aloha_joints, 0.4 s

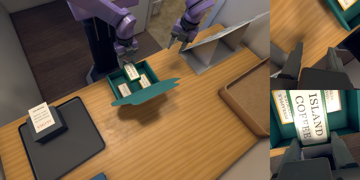R joints 132 8 49 123 -65 -54 114, 380 -23 130, 21 -1 -98, -2 -100 1, 55. L joints 125 54 56 118 -46 -87 31, 443 191 207, 0 -9 -100, -77 -64 5, 44. Torso joints 767. Base. Camera 748 -216 713, -35 25 -90, 46 89 7
[2.186, 0.938, 0.983, 2.053, -0.796, -1.520, 0.536, 0.47, 2.298, 0.147, 0.858, 2.146, -1.133, -0.948, 1.997, 0.59, 0.767, 0.000, 0.000, 0.000]

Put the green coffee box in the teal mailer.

[2.187, 0.940, 0.983, 2.054, -0.795, -1.520, 0.535, 0.47, 2.239, 0.114, 0.838, 2.096, -1.192, -0.916, 1.981, 0.57, 0.766, 0.000, 0.000, 0.000]
